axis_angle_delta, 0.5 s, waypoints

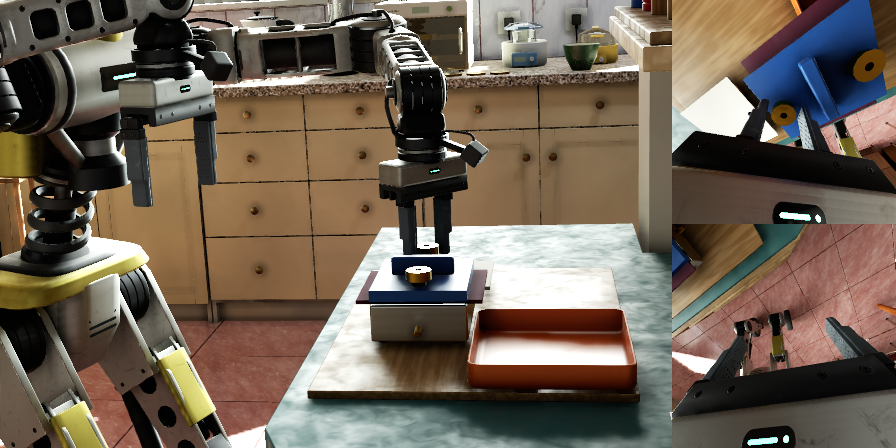R 339 -220 243, 0 0 -100, 0 -100 0, 110. L 495 100 99, 0 0 -100, -47 -88 0, 42. Base. Camera 1087 -1208 469, -47 85 -22, 88 47 -6

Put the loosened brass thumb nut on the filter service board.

right position: 0.0 0.0 0.0
left position: 0.0 0.0 0.0; rotation: 0.00 -0.01 -1.00 5.5; gripper: 0.2
base: 0.0 0.0 0.0
